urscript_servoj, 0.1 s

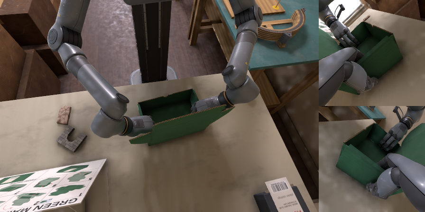R joints 36 39 -35 82 87 -77 -67, 569 -147 827, 0 4 -100, -8 100 4, 4, tips 16 38 122, 24 57 124, 6 58 123, -14 59 120. L joints 30 34 -34 91 78 -73 -57, 542 88 821, 0 -7 -100, 2 100 -7, 7, tips 17 -36 123, 25 -60 123, 6 -58 124, -13 -56 119. Torso joints 677. Base. Camera 827 -144 1520, -45 10 -89, 20 98 1
servoj([0.6255, 0.6788, -0.6035, 1.4339, 1.5238, -1.3354, -1.1755]) # right
rq_move(245) # right
set_thumb([0.016, 0.038, 0.122]) # right
set_index([0.024, 0.057, 0.124]) # right
set_middle([0.006, 0.058, 0.123]) # right
set_ring([-0.014, 0.059, 0.120]) # right
servoj([0.5204, 0.5943, -0.5862, 1.5914, 1.3673, -1.2735, -0.9943]) # left
rq_move(237) # left
set_thumb([0.017, -0.036, 0.123]) # left
set_index([0.025, -0.060, 0.123]) # left
set_middle([0.006, -0.058, 0.124]) # left
set_ring([-0.013, -0.056, 0.119]) # left
set_torso([0.677])
set_base([0.000, 0.000, 0.0000])

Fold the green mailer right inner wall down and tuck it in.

servoj([0.6278, 0.6747, -0.6059, 1.4319, 1.5244, -1.3348, -1.1761]) # right
rq_move(255) # right
set_thumb([0.021, 0.064, 0.109]) # right
set_index([0.023, 0.041, 0.117]) # right
set_middle([0.006, 0.052, 0.120]) # right
set_ring([-0.014, 0.056, 0.119]) # right
servoj([0.5204, 0.5920, -0.5872, 1.5877, 1.3672, -1.2710, -0.9966]) # left
rq_move(231) # left
set_thumb([0.017, -0.035, 0.122]) # left
set_index([0.025, -0.062, 0.123]) # left
set_middle([0.006, -0.061, 0.124]) # left
set_ring([-0.013, -0.059, 0.119]) # left
set_base([0.000, 0.000, -0.0001])
